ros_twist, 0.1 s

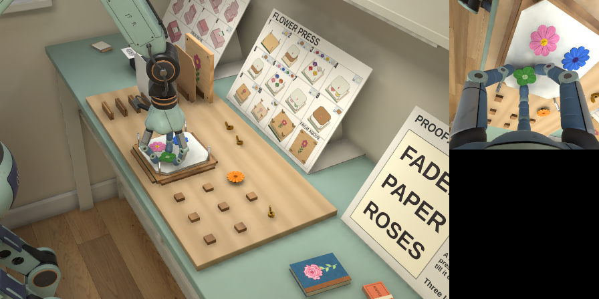R 423 -90 857, 0 0 -100, 100 7 0, 41, tips 0 -28 147, 25 14 147, -25 14 147. Base. Camera 161 -1090 1632, 31 75 -59, 93 -36 3

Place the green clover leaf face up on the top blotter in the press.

twist: {linear: {x: 0.000, y: 0.000, z: 0.000}, angular: {x: 0.00, y: 0.00, z: 0.00}}
gripper: {position: 0.047}
thumb: {thumb_x: 0.000, thumb_y: 0.000, thumb_z: 0.000}
index: {index_x: 0.000, index_y: 0.000, index_z: 0.000}
middle: {middle_x: 0.000, middle_y: 0.000, middle_z: 0.000}
cmd_vel: {linear: {x: 0.000, y: 0.000}, angular: {z: 0.00}}
